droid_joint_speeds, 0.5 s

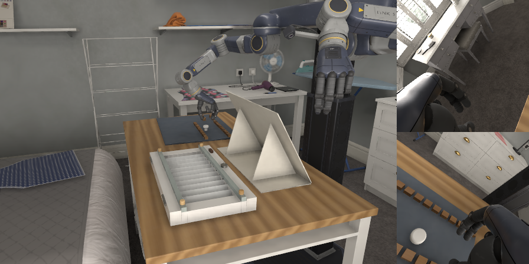R joints 79 85 -117 89 -77 96 26, 265 -410 100, 0 1 -100, -95 30 0, 38, tips 15 21 125, 24 74 125, 6 73 125, -10 41 66, -21 39 59. L joints 85 97 -74 122 68 -94 80, 398 378 327, 0 0 -100, -70 -71 0, 21, tips 14 -29 124, 24 -65 126, 6 -65 125, -10 -40 66, -21 -39 60. Torso joints 638. Base. Camera 966 837 490, -44 -84 -31, -88 47 -2

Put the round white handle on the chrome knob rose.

[0.12, 0.00, -0.13, -0.15, -0.17, -0.05, -0.42, 0.61, 0.000, 0.000, 0.000, 0.000, 0.000, 0.000, 0.000, 0.000, 0.000, 0.000, 0.000, 0.000, 0.000, 0.000, 0.000, 0.00, 0.00, 0.00, 0.00, 0.00, 0.00, 0.00, 0.78, 0.000, 0.000, 0.000, 0.000, 0.000, 0.000, 0.000, 0.000, 0.000, 0.000, 0.000, 0.000, 0.000, 0.000, 0.000, 0.000, 0.000, 0.000, 0.000]
